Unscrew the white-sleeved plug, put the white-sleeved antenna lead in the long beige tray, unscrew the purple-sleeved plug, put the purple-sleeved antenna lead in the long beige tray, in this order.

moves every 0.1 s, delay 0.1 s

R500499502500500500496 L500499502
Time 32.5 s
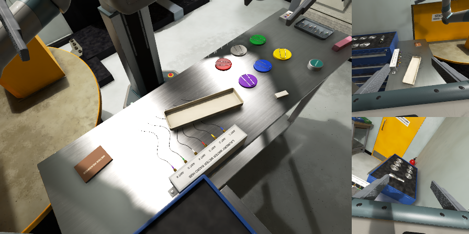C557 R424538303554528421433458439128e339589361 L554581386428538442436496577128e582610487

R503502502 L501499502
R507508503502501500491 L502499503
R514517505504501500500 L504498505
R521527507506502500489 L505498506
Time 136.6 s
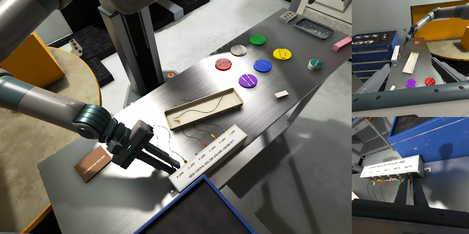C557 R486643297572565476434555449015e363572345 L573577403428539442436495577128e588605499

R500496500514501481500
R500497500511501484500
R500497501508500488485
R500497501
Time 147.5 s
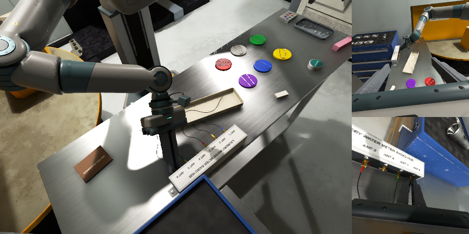C557 R484643295503561421436440452008e409566337 L573577403428538442436496577128e588606499

hold
R498498503496500507500
hold
hold
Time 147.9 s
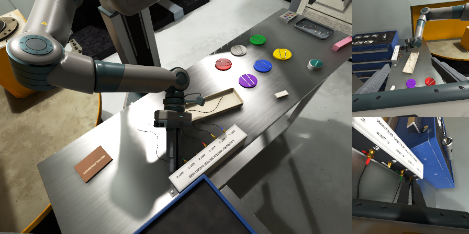C557 R484643295493549413448424461008e416567337 L573577403428539442436495577128e589606499

hold
R499498502502500499510
R500499502505500495507
R500500502513500485500
R501501502522500473500
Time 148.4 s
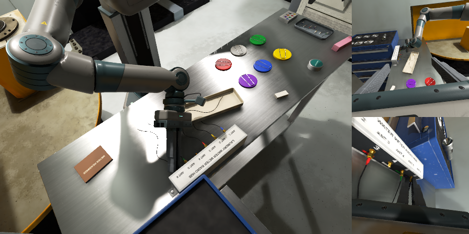C557 R484643295495552414447426459008e413567337 L573577403428538442436495577128e589606499

R501502503532500461500e419500499
R502502503539500452500
R503500504543500447500e400506511
R503497505543500445500e405511517
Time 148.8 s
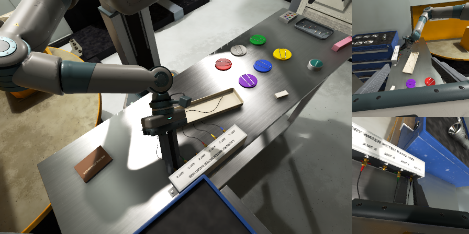C557 R485644296519573435425468442015e387567338 L573577403428538442436496577128e588606499

R503494504537500451500e426509517
R503492502530500460500e447511515
R503492501523500468500e466508511
R502494501520500473500
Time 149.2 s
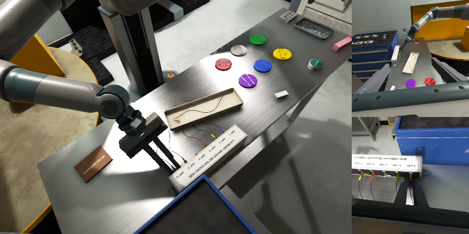C557 R486644297553575461423524441015e370569342 L573577403428539442436496577128e589606499

R501496501518500476500
R501496501517500477500e485517507
R500496500516500479500e488526507
R500496500515500480500
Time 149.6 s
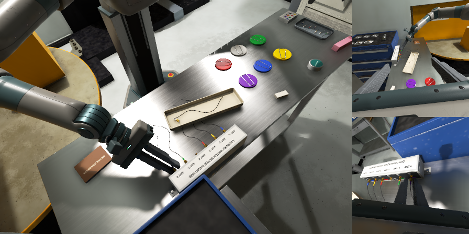C557 R486643297572565476434555449015e363572345 L573577403428538442436495577128e589606498

R500496500514501482500
R500496500511501485500
R500496501508501488485
R500497501504500493500
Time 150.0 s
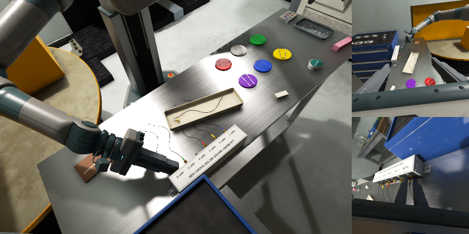C557 R486643297585551485447575460015e358582348 L573577403428539442436495577128e589606499

R500498501501500498500
R500500501496500504500
R500500501492500510500
R500500501489500514500
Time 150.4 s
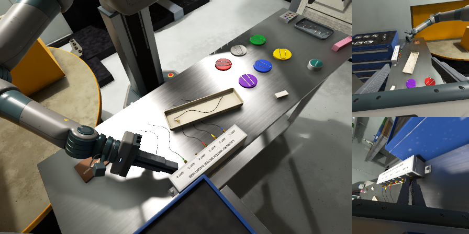C557 R486642297586550485449576461007e359581348 L573577403428539442436496577128e588606499

R499501501487500517500
R499501501486499518500
R499500501485499518500
R499501502483499521500
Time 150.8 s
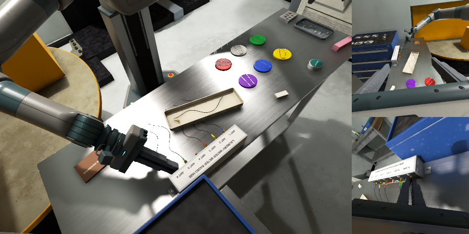C557 R486643297577560478438562453007e361573346 L573577403428538442436495577128e588606498

R498502501479499526500
R498501501475500531500
R498502500471500537500e550485484
R497502500465499544500
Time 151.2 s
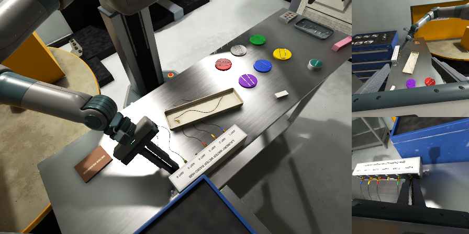C557 R486643297556574462424528442007e370569342 L573577403428539442436495577128e589606499

R497501499461499550500e591481483
R496500499458499553500
R496499500460499551500e608494494
R496498500466499545500e598501501
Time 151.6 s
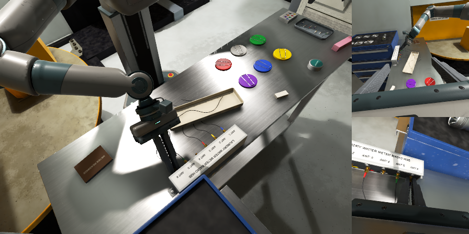C557 R485643296516570431426462444007e399564337 L573577403428538442436496577128e589606498

R497498501474500535500
R497498502484500522500
R497499502492500512500
hold
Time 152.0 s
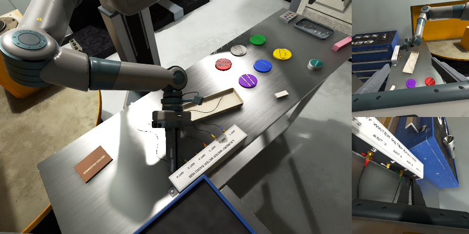C557 R484642296494550414447425460007e417565337 L573577403428538442436495577128e589606498

hold
hold
hold
R499499502502500498510
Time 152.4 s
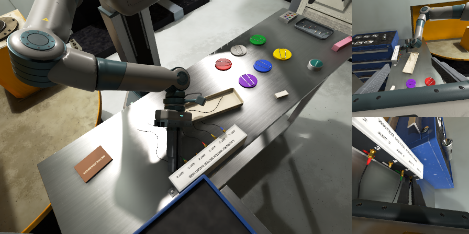C557 R484642296493549413449423461007e418565337 L573577403428538442436495577128e589606499

R500500501505500494508
R501501501513500484500
R501502501522500474500
R501502502532500461500e417499498
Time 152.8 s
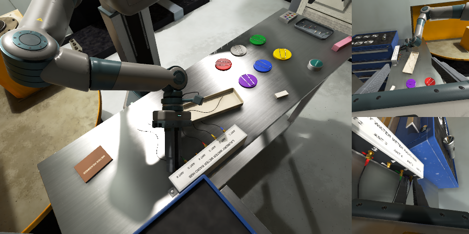C557 R484643296497555417443431456015e414565337 L573577403428538442436495577128e589606499

R501501503539500452500
R502500504543500447500
R503497505544499445500
R504494503538499451500
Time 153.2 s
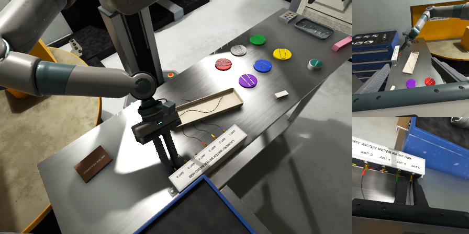C557 R485645297535578448421495439015e380567339 L573577403428538442436496577128e588606499

R503491501530500460500
R503491501523500468500
R502494501520500473500
R501495501518500475500e480513508
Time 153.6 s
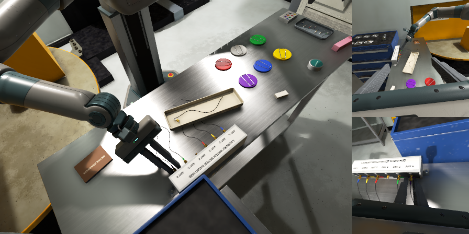C557 R486644297562572468427538444015e367570343 L573577403428539442436495577128e588606499

R501496500517501477500e485519507
R500496500516501478500e486527508
R501496500515501480500e488534509
R500496500513501482500
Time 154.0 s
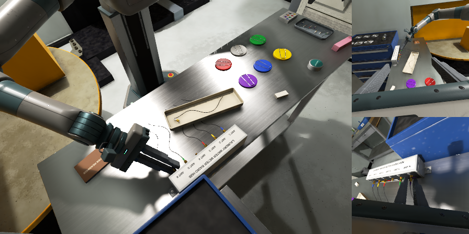C557 R486643297578560480439564453015e361574346 L573577403428539442436495577128e589606498

R500496500510501485500
R500497501507500489485
R500497501
R500498502501500498500
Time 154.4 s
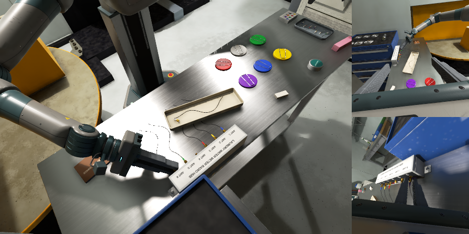C557 R486642297586549485450577461008e358584348 L573577403428539442436495577128e589606498

R500499501496500505500
R500500501492500510500
R499500501488500515500
R499500501487500517500
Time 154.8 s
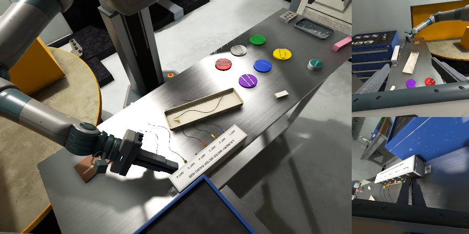C557 R486643297582554482444571457008e359580347 L573577403428539442436496577128e589606498

R499500501486499518500e516469490
R499499501485499518500
R498500501482499522500
R498501501477499527500
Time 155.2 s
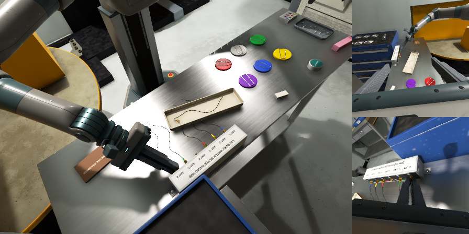C557 R486643297570566473432551447007e363571345 L573577403428539442436495577128e589606498

R498500500473500532500
R497501500469500538500e553485484 Le500499498
R497500499464499545500
R497499499460499550500e593482482
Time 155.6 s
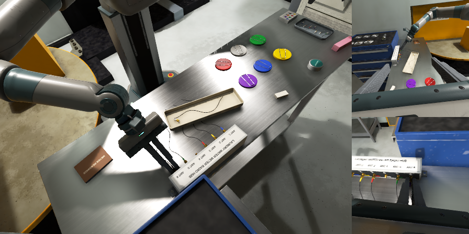C557 R485643296541576450420503440007e376568340 L573577403428539442436495577128e589606498

R496499499458499553500
R496497500461499550500e607495495
R497497501467499543500e594501501
R497497502476499533500
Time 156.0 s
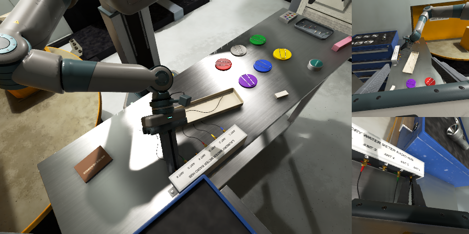C557 R484643296502560420437439452007e407565337 L573577403428538442436495577128e588606499

R498497502485500520500
hold
R498498503498500504500
hold
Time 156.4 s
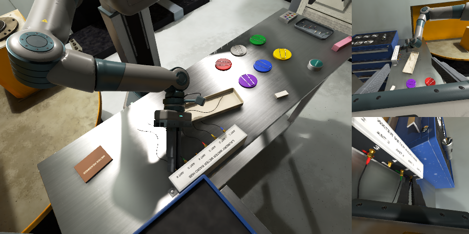C557 R484643295493549413448424461007e417565337 L573577403428539442436495577128e589606499

hold
R499498502502500499510
R500499502505500495508
R501500502513500485500
R501503501522500473500
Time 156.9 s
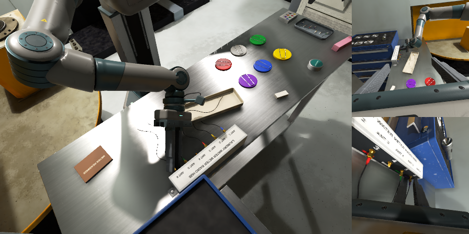C557 R484642296495551414447426459015e414565337 L573577403428538442436496577128e589606499

R501503501532500461500e418500497
R501502502539500452500
R503500504543500447500
R503497505544499445500
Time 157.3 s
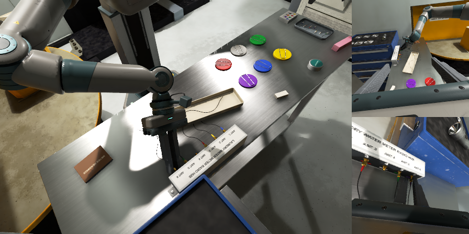C557 R485644296514571431428459444015e396565337 L573577403428538442436495577128e589606499

R503494504538499451500
R502492501530500459500
R503492501523500467500
R502494501520500472500
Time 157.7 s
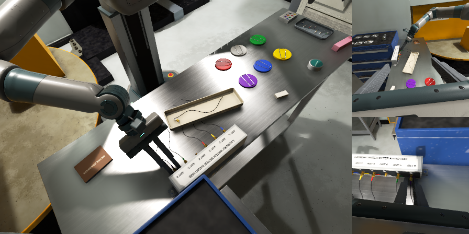C557 R486644297557574464424529442015e367570343 L573577403428539442436496577128e588606499

R501495501519500475500e481513508
R500495500518501477500e483518508
R501496500516501478500e487528508
R501497500515501479500e489536509
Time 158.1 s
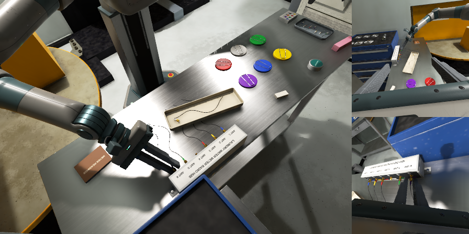C557 R486643298575563478436559451015e361575346 L573577403428539442436495577128e589606499

R500496500513501482500
R500496500510501485500
R500496500507500490485
hold
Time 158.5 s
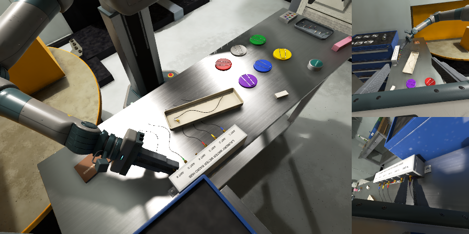C557 R486643297585550485448576460015e358584349 L573577403428539442436495577128e589606499

R500499501500500500500
R500499501495500506500
R499500501491500511500
R499500501487500515500
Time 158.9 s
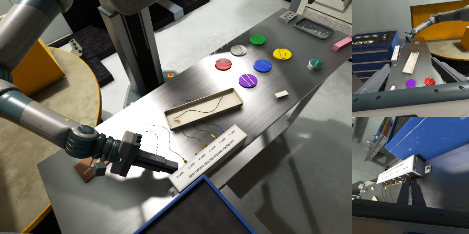C557 R486643297585550485448576460008e358582348 L573577403428539442436496577128e589606499

R499500501486500517500e513466490
R499500501485499518500
R499500501484499519500
R499501501481499524500
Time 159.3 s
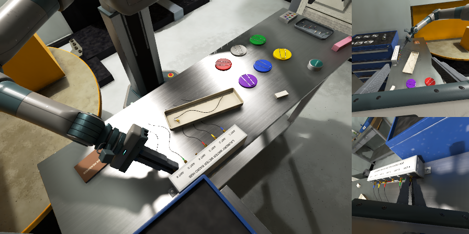C557 R486643297575562476436558450008e362573345 L573577403428539442436495577128e589606498

R498501501476500530500e532487488
R498501500473500534500
R498501500468499541500e560484483 Le499500499
R497501499463499547500e580483481
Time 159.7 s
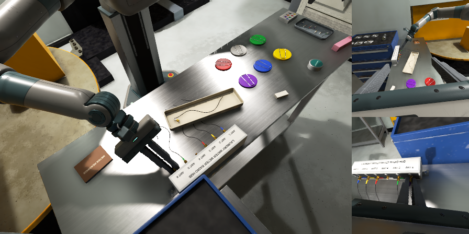C557 R486643297556574462424527442008e368570343 L573577403428539442436495577128e589606498

R496500499459499552500
R496498499458499553500
R497497500462499548500e601500497
R497497501468499541500
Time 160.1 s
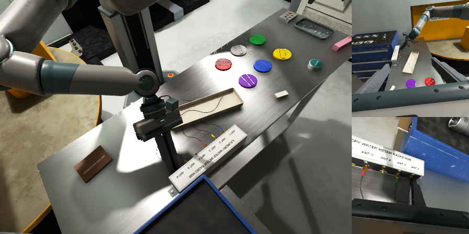C557 R484643296511568427429454446007e402566336 L573577403428538442436495577128e589606498

R498497502478499528500
hold
hold
R499498503499500503500
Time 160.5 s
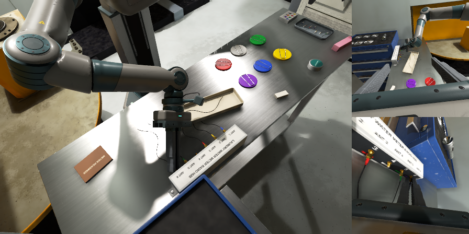C557 R484643295494550414447425460007e415567337 L573577403428538442436495577128e588606498

hold
R499498503
R499498503500500501510
R500498502501500499508
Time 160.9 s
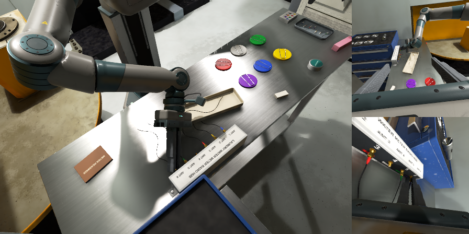C557 R484643295493549413449424461007e417567337 L573577403428539442436495577128e589606499

R500499502503500496500
R500501500510500488500
R501503500519500477500e454496496
R501503501529500465500
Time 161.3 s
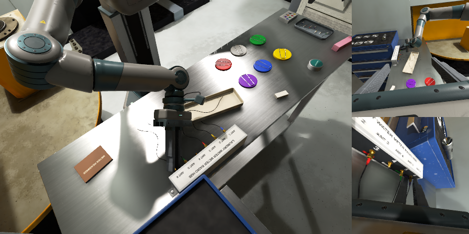C557 R484642296495552415446427459015e414567337 L573577403428538442436496577128e589606499

R501502503537500454500
R502500504542500448500e397505509 Le500499497
R503497505544499445500e401508515
R504493503540499448500
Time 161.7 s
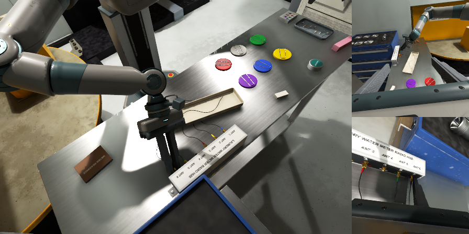C557 R485645296521574436424471442015e390567337 L573577403428538442436495577128e589606499

R503492502532500457500
R502492501525500466500
R502493501520500473500
R501495501518500476500
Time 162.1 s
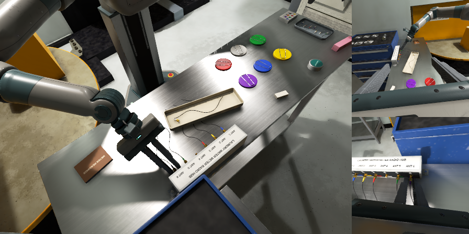C557 R486644297560573467426535443015e366570343 L573577403428539442436495577128e589606498

R501495501517500477500
R500497500516501478500e486519507
R501496500515501479500
R500497500514501481500
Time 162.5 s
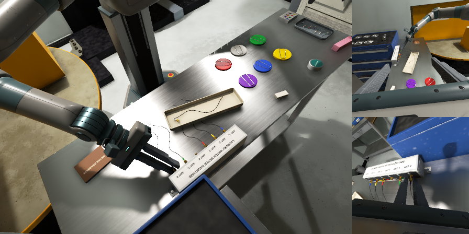C557 R486643298575563478436559450015e362572345 L573577403428539442436495577128e589606498

R500496500512500484500
R500496500509500487485
R500496501506500491500
R500498502503500496500
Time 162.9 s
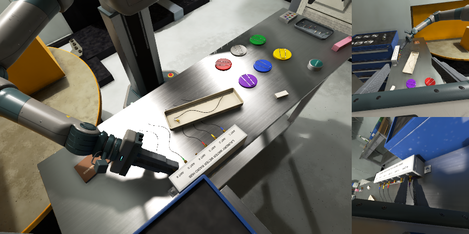C557 R486643297586550485449576461008e358583348 L573577403428539442436495577128e589606498

R500499501498500502500
R500499501494500508500e506486495
R499500501490500512500
R499500501487500515500
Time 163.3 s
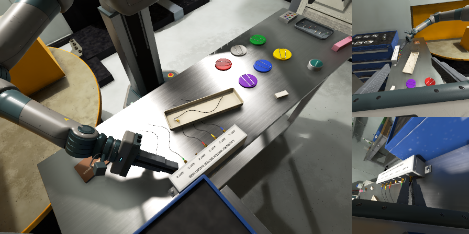C557 R486643297585550485449576460008e358582348 L573577403428539442436495577128e588606498

R499500501486500517500e516468490
R499500501486500518500
R499500502485499519500
R498501502481499523500e522486491
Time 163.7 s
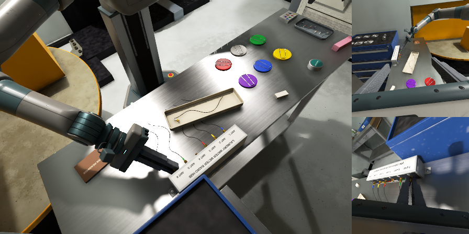C557 R486643297574563476435557450008e363571345 L573577403428539442436495577128e588606498

R498501501477499529500
R498501500473499533500
R497501500468499539500e558487483
R497501499464499545500
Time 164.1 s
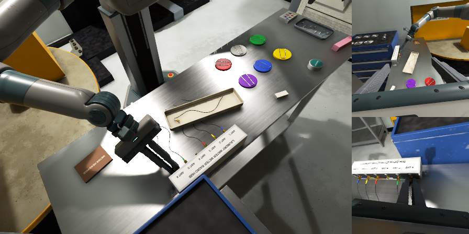C557 R486643297552575459422521440008e373568341 L573577403428539442436495577128e589606498

R496500499460499550500
R496499500459500552500e606495489
R495498501462500549500e603500496
R495498502468500541500e590503502
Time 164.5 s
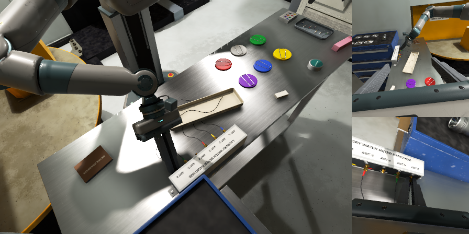C557 R485643296512568428429456446008e402565336 L573577403428538442436495577128e589606498

R496498503478499530500
R496498504
R497498504495500509500
hold
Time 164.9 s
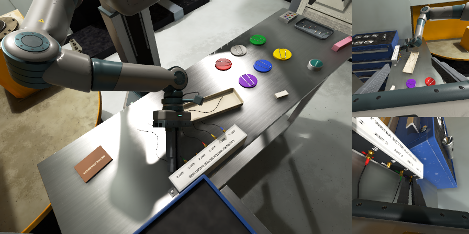C557 R484642296494550413448425460008e416565337 L573577403428538442436495577128e589606498

R497499504
hold
R497499504500501501510
R498499503502500499507
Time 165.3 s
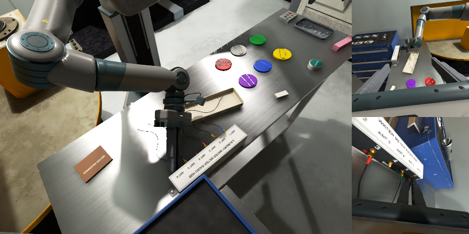C557 R484642296494549413449423461008e417565337 L573577403428539442436495577128e589606498

R500499502504500497500
R501501499510500489500
R502503499518500479500
R502503501528500466500
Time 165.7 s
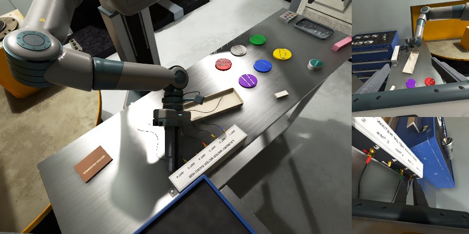C557 R484642296495552415446426459015e415565337 L573577403428538442436496577128e589606498

R501502502536500455500e407501501
R502500504542500448500
R503498505544500445500e396518516
R503495504541500448500
